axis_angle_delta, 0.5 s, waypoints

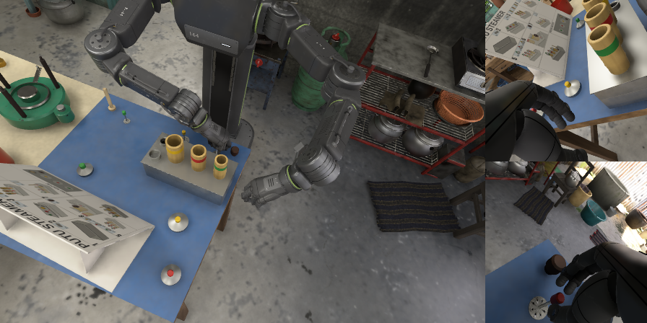R 430 146 57, 0 0 -100, -17 99 0, 20, tips 13 24 104, 20 57 105, 5 56 106, -8 34 56, -18 33 50. L 605 320 152, 0 0 -100, -42 91 0, 32, tips 13 -17 105, 20 -62 105, 5 -62 105, -8 -34 56, -18 -33 50. Base. Camera 929 285 805, -53 -5 -84, -30 94 14

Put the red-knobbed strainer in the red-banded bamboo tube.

right position: 0.0 0.0 -0.2; rotation: -0.16 -0.95 -0.28 0.1; gripper: 0.9; thumb: 0.0 0.5 0.0; index: 0.0 -0.6 0.0; middle: 0.0 -0.7 -0.1; ring: 0.0 0.0 0.0; little: 0.1 0.0 0.0
left position: -0.1 0.0 0.0; rotation: -0.75 -0.17 -0.64 0.3; gripper: 3.2; thumb: 0.0 0.0 -0.1; index: 0.0 0.0 0.0; middle: -0.1 0.0 0.0; ring: 0.0 0.0 0.0; little: 0.0 0.0 0.0
base: 0.0 0.0 0.0
